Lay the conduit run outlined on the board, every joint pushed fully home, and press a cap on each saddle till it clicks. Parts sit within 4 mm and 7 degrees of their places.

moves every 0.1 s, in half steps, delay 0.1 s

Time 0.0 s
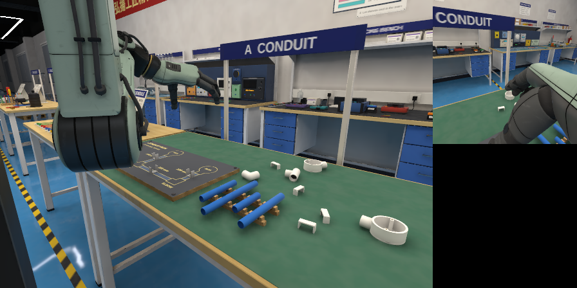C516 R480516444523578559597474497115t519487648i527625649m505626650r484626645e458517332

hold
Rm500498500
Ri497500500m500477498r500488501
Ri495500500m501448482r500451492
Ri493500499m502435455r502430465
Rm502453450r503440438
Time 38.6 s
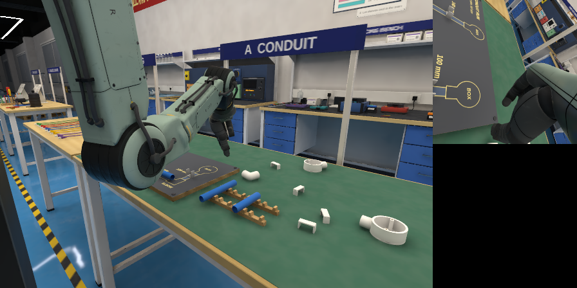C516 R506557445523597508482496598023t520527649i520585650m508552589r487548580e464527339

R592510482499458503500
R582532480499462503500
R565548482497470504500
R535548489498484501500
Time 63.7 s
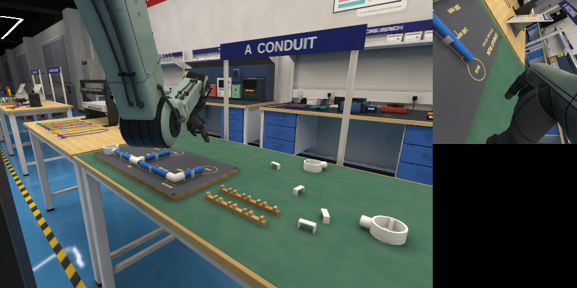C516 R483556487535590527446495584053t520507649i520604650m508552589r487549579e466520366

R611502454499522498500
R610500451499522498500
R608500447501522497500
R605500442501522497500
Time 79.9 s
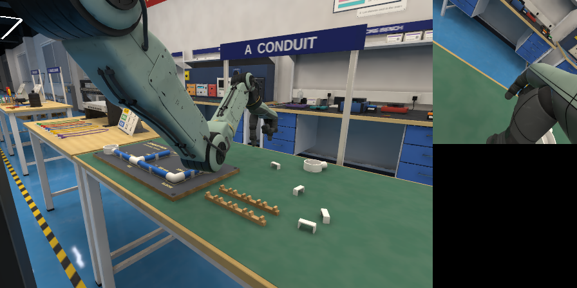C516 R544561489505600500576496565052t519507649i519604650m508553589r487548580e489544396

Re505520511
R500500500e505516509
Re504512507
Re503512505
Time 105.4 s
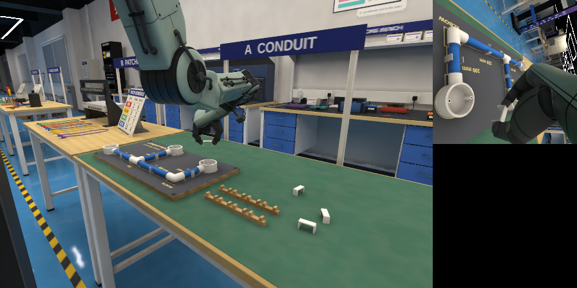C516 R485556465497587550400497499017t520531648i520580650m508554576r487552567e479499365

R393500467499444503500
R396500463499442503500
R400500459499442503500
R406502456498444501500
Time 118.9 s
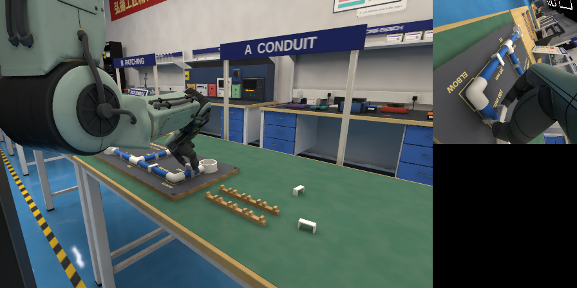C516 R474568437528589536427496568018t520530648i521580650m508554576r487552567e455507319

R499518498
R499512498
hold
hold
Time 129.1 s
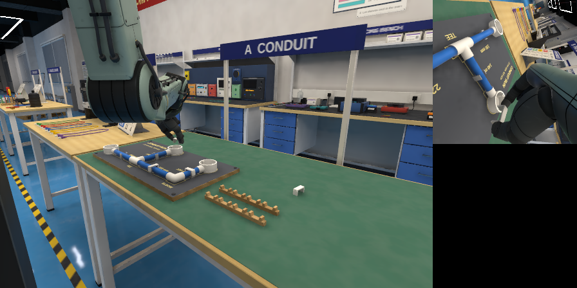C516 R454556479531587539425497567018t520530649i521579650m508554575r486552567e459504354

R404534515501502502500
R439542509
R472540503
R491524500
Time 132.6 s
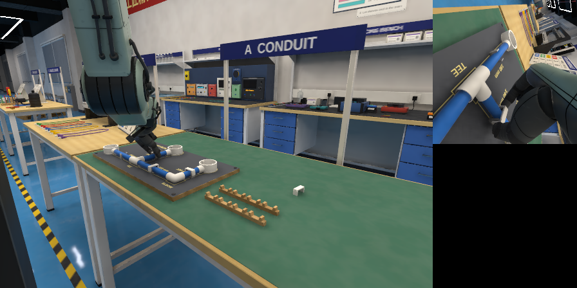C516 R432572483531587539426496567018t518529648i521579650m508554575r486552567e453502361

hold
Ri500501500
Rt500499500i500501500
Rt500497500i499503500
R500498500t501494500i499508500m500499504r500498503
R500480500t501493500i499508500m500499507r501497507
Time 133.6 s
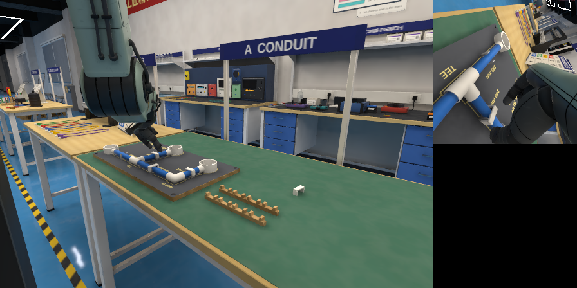C516 R434564483531587538427496569031t519521648i519590650m508553583r487549576e454503359

R605472498487530514500
R618488494486534516500m499500502
R622496487489536517500
R621498481489536519500m500500501
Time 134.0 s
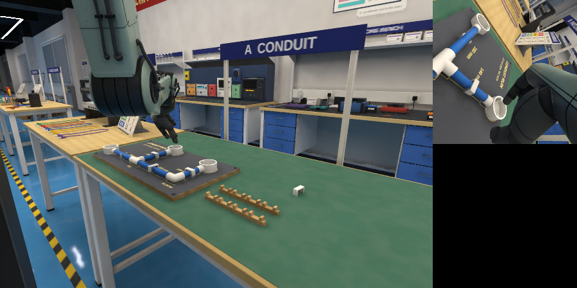C516 R454556482528593525443495582031t519522648i519590650m508553589r487549580e459503360

R620498475489536519500
R620498470491536518500
R620500466492538520500
R616500459495538521500
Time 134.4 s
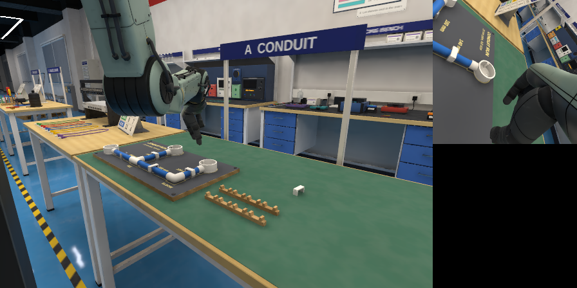C516 R483556475517598510471495596031t519522648i519590650m508553589r487549580e467503358

R613500453497536520500
R610500448497536520500
R610500444498538521500
R607500436500538522500
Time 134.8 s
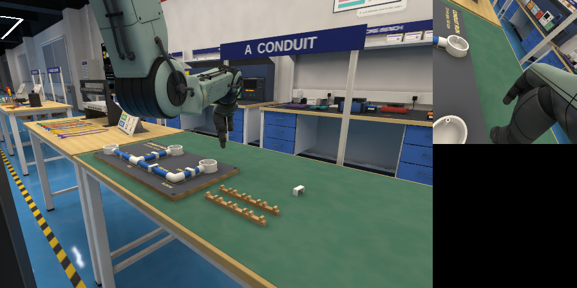C516 R505556466504600505496495600031t519522648i519590650m508553589r487549580e471503355

R602500432502538521500
R599502425502538521500
R596502419504538521500
R591500415506538521500
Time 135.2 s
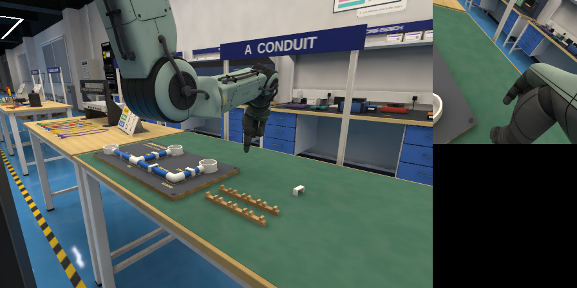C516 R527556451488599508526495597031t519522648i519590650m508553589r487549580e476504350

R586500413508538520500
R581502409510538520500
R576504403512540519500
R570508399514540518500
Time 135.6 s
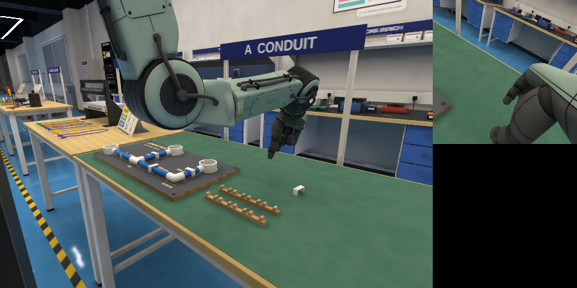C516 R546556432475595521553496584031t519522648i519590650m508553589r487549580e478505342

R562516401513538516500
R548538419511530512500
R533556441509522509500
R517558467505512504500
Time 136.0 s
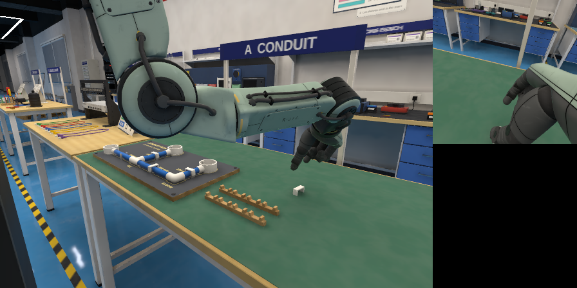C516 R560559412472588538575496566031t519522648i519590650m508553589r487549580e477506336

R505546488500506500500
R501526497
hold
hold
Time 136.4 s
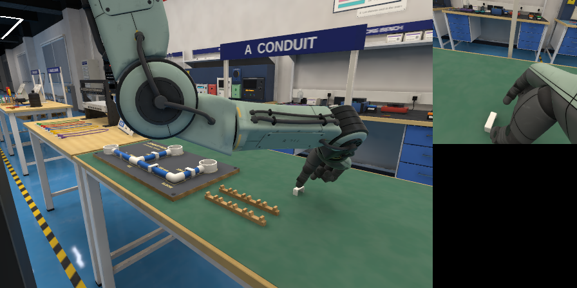C516 R562569408472586542579496561031t519522648i519590650m508553589r487549580e477506335

R493508508500500500500
R486518516
R485526519
R486530516
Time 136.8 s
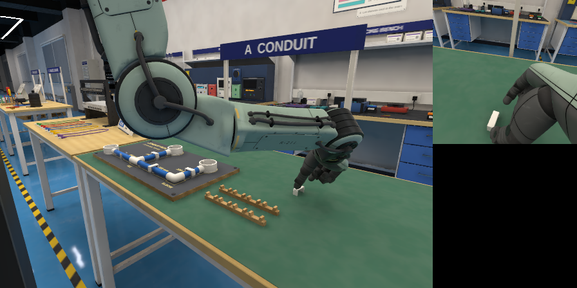C516 R561571409472587542579496561031t519522648i519590650m508553589r487549580e477506335

R492528511500502500500
R496524505
R496514502
hold
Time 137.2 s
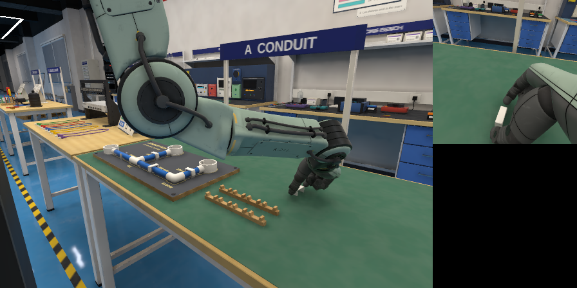C516 R559577412472586542579496561031t519522648i519590650m508553589r487549580e477506336

hold
R500500500
Rt500502500i500497500
Rt500505500i500494500
Ri500494500
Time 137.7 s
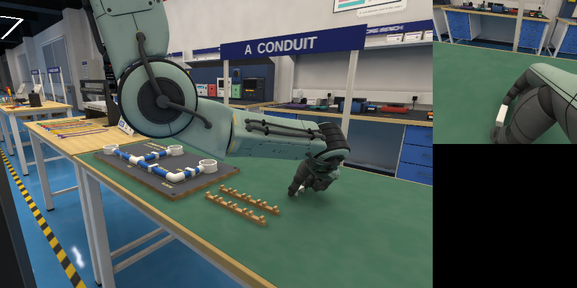C516 R558578412472587542579496561030t519522648i519590650m508553589r487549580e477506336

Rt500504500i501494500
Rt500504500i501493500
Ri501494500
Rt500504500i501494500
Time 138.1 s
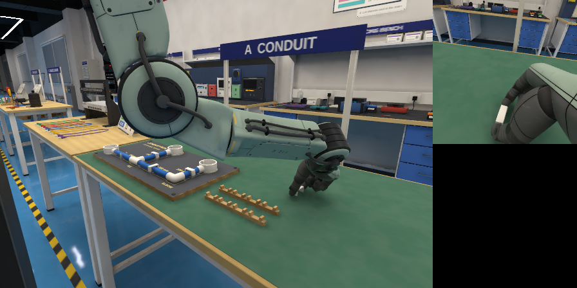C516 R558578412472587542579496561021t519527649i520582650m508553589r487549580e477506336

Ri500495499
Rt501511498i501489497m500500497r500500497
Rt501518495i502482494m500499496r500500496
R500498500t502519495i503482494
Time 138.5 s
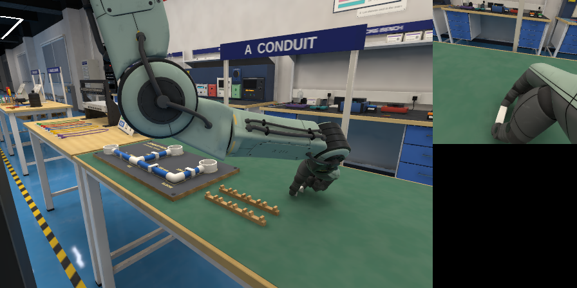C516 R558578412472587542580496561019t520528649i520579650m508553589r487549579e477506336

R500482500t502521495i503481494m500500496r500500497
R500460500m500500496r500500497
R499434503m500500496r500500497
R493416513m500500496r500500497
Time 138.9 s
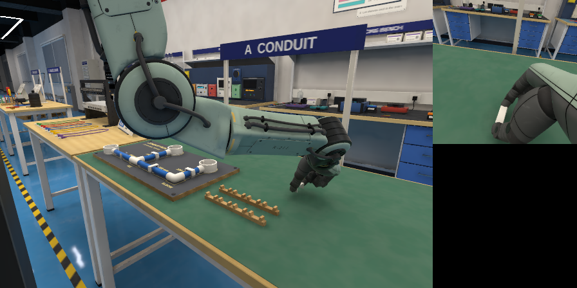C516 R558573412472587542580496560017t519529649i520578650m508552583r487549574e475506335

R478420540500498500500t502520495m500500496r500501497
R461440569
R445468591501496502500m500501497r500501497
R434490599
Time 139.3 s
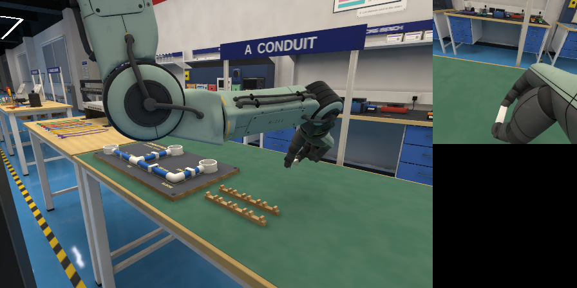C516 R554557420472587541579496561017t519529649i520578650m508552579r487549571e472506335

R427500598500496500500
R420500595i503481495m500501498r499501498
R416498590502498499500
R411500586503498501500
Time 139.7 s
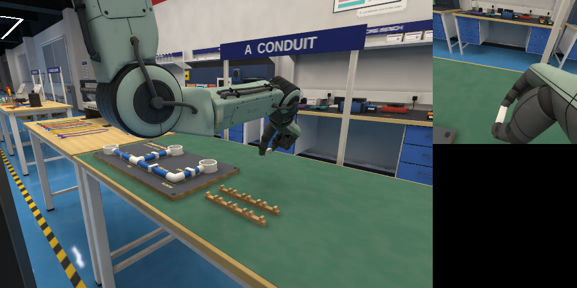C516 R538556442471587540578497563018t519529649i520578650m508554576r487550568e470506339

R409500580503496501500
R405500578
R400500572
R397500566500498500500
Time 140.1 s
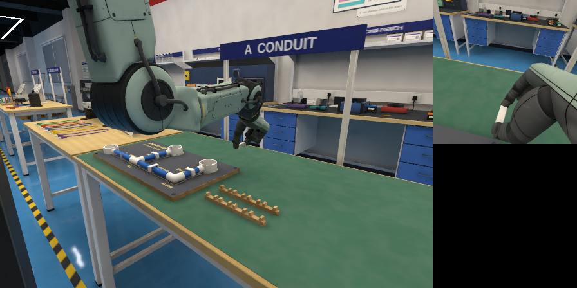C516 R517556460470587540576496564018t520529648i520578650m508554575r486551567e467506342

R394500561500496500500
R392500557503496501500
R390500552
R387500547501498502500
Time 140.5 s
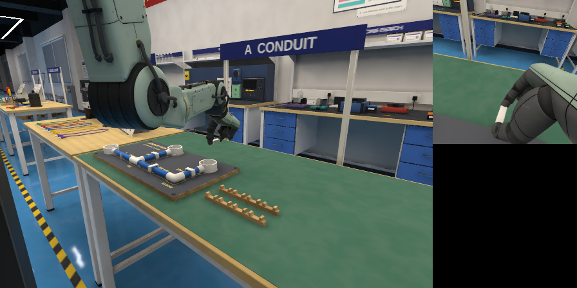C516 R494556474470587540575496566018t520529648i520578650m508554575r486551567e464506347

R385500539500496500500
R383500535500496500500
R383498531
R380500525501496502500
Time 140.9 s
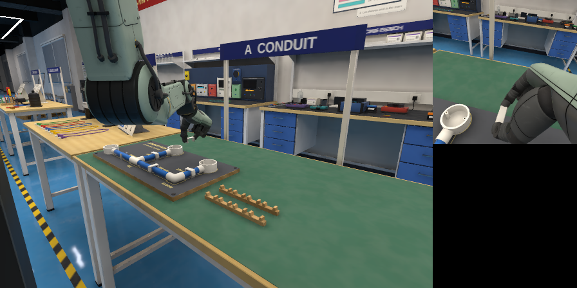C516 R468556483470587539574496567018t520529648i520578650m508554575r486551567e460505352

R378498520
R378500513
R379500510500496500500
R378500504
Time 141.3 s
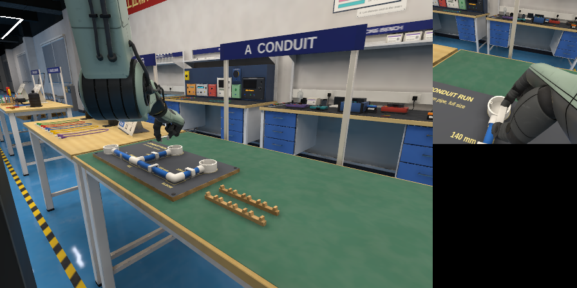C516 R441556488469587539573496568018t520529648i520578650m508554575r486551567e454503357

R378500499
R382504493499496503500
R394518491
R412534491
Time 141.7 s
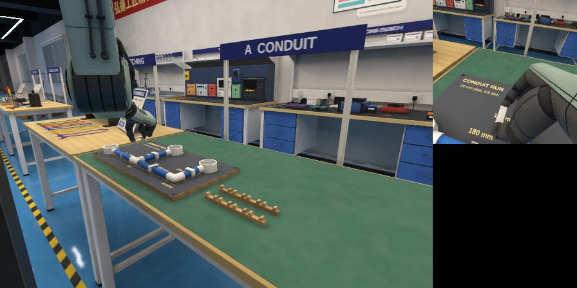C516 R414556487468587538572496570018t520529648i520578650m508554575r486551567e445501362

R444540492500498500500
R475536495
R494522496
hold
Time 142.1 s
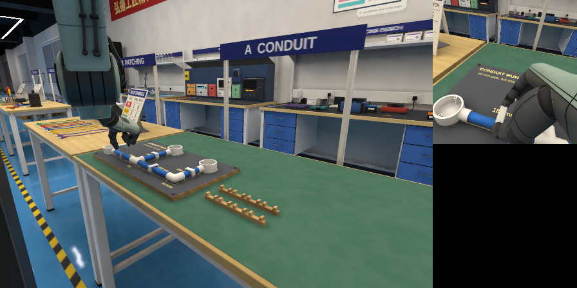C516 R401564486468587538571496570018t520529648i520578650m508554575r486551567e439499366

hold
hold
R504508503
R505516504498502501500
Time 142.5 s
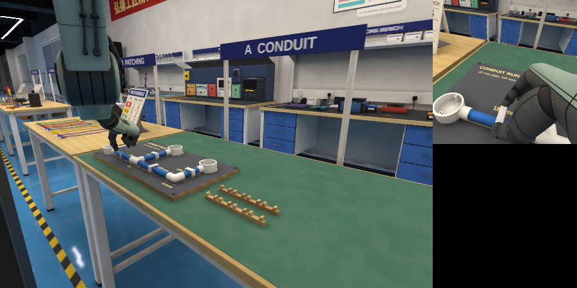C516 R401565486467587538571496570018t520529648i520578650m508554575r486551567e439499366

R504518503
R503518501500502500500
R502520499
R499518498
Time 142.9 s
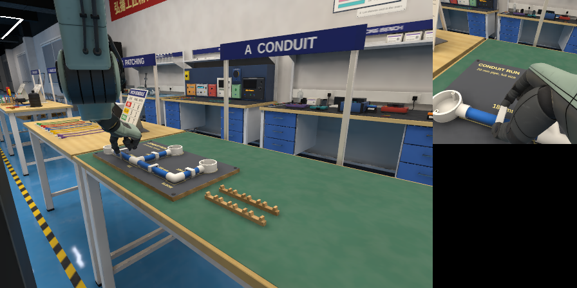C516 R402569486467587538572497570018t520529649i520578650m508554575r486551567e439498368

R500512500
hold
hold
hold
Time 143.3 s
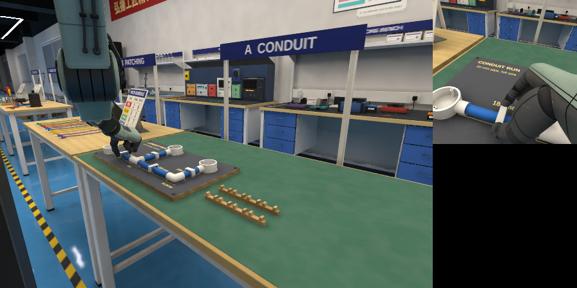C516 R402572486467587538572497569018t520529649i520578650m508554575r486551567e438497368

R500508500t502522494i503479493r500501500
R500516500t502523494
R501522497
R502526499
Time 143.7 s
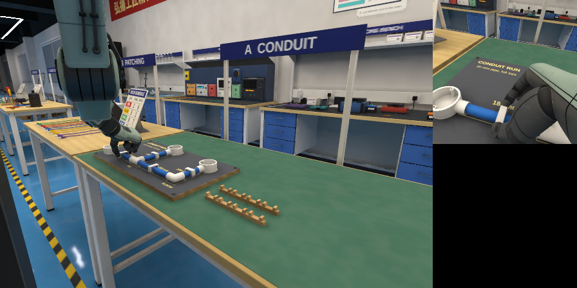C516 R402572486467586539572496569018t521529648i520578650m508554575r486552567e438497369

hold
hold
R500512500
R499502498
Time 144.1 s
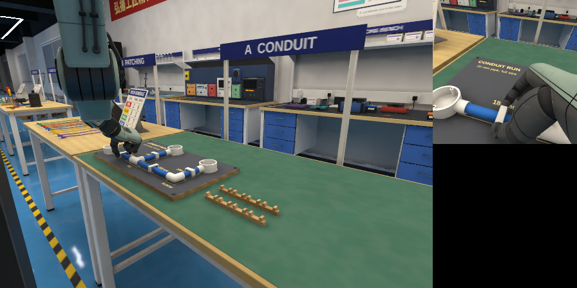C516 R402572486467586538572496570018t521529648i520578650m508554575r486552567e438497369

R500498500
R500494500499500498500
Ri504478493
hold
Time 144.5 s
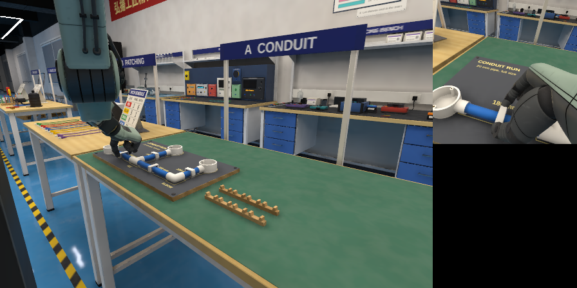C516 R402572486468587538572496570018t520529648i520578650m508554575r486552567e438497368

hold
R500498500t500511498i501489497
R500500500t499500500i499500500
Rt500499500i499501500
hold
Rt501500500i500500499
Rt500499500i500501500
Rt500496500i499505500m500500501r500500501
R502498499t500491500i499511500m500499506r500498505
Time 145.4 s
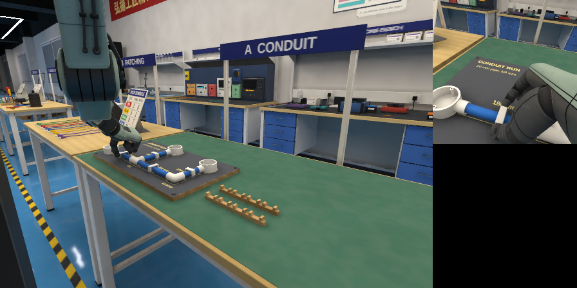C516 R402572486468587538572496569022t520526649i520581650m508554575r486552567e438497369

R502482499t500490500i500512500m500499507r500499506
R501464497t500489500i500512500m500500507r501499506
R504444494t500490500i500511500m499500507r501499506
R509434486t500490500i500511500m499500506r500499506
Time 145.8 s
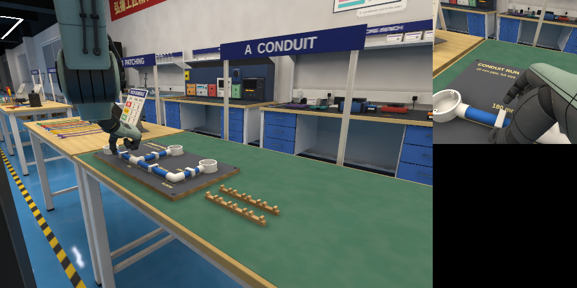C516 R402566486468587538572496569041t520514649i520595650m508553583r486550574e440499366

R517432471t500489500i500511500m500499505r500499505
R526438455t500490500i500510500r500499503
R532440448t500494500
R531442446t500498500m500500501
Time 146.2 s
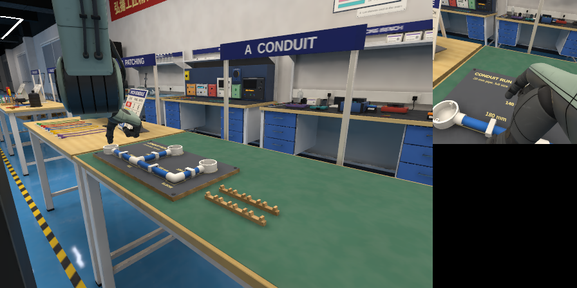C516 R405553480468587538572496569058t520503649i519607650m508552589r487549579e444502358

R529446447
R527450452
R521460462
R514474475
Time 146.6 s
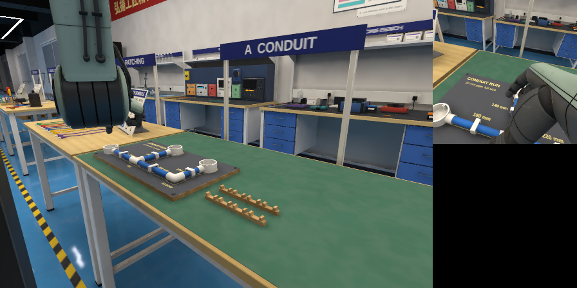C516 R413540468468587538572496569061t520501649i519610650m508552590r487548580e450506345

R507488487
hold
hold
hold
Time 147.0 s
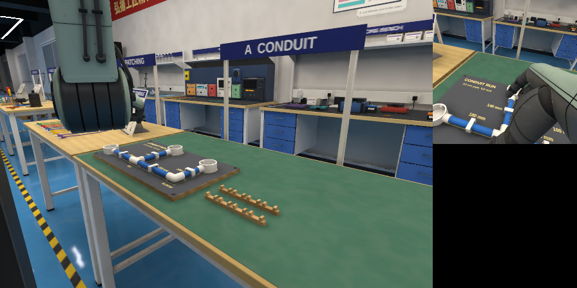C516 R414537465468587538572496569061t520501649i519610650m508552590r487548580e451506344

hold
hold
hold
hold
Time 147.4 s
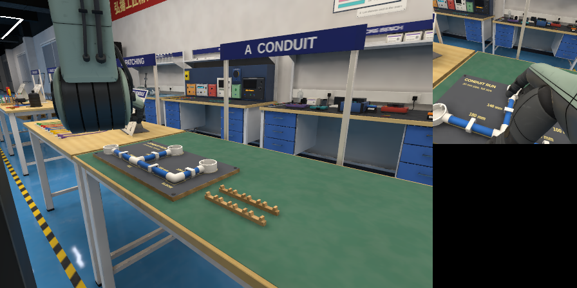C516 R414537465468587538572496570061t520501649i519610650m508552590r487548580e451506344

hold
hold
hold
hold
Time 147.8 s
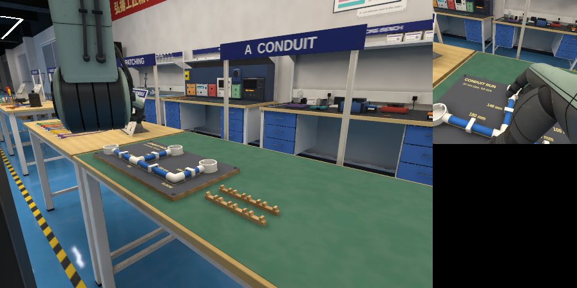C516 R414537465468587538572496570061t520501649i519610650m508552590r487548580e451506344

done
